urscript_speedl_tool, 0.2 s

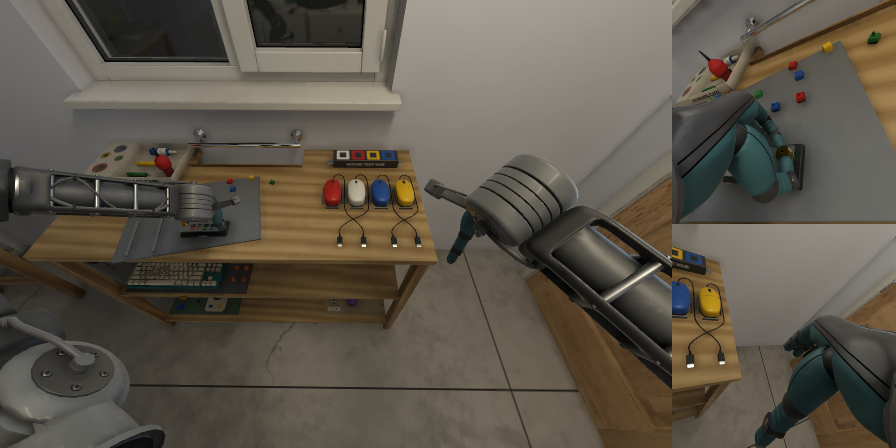R 244 389 267, 0 100 0, 65 0 76, 96, tips 15 -12 123, 21 106 124, 4 106 125, -13 107 122. L -343 597 457, 1 100 0, 51 -1 -86, 5, tips 18 -32 107, 18 -59 109, 7 -45 63, -10 -43 56. Camera 625, 0 80 61, 100 0 0

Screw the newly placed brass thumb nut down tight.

speedl(in_tool([0.000, 0.000, 0.000, 0.00, 0.00, 0.00]), a=5) # right
rq_move(0) # right
set_thumb([0.000, 0.000, 0.000]) # right
set_index([0.000, 0.000, 0.000]) # right
set_middle([0.000, 0.000, 0.000]) # right
set_ring([0.000, 0.000, 0.000]) # right
speedl(in_tool([0.000, 0.000, 0.000, 0.00, 0.00, 0.00]), a=5) # left
rq_move(255) # left
set_thumb([-0.007, 0.002, -0.001]) # left
set_index([0.000, 0.000, 0.000]) # left
set_middle([0.000, 0.000, 0.000]) # left
set_ring([0.000, -0.005, -0.005]) # left
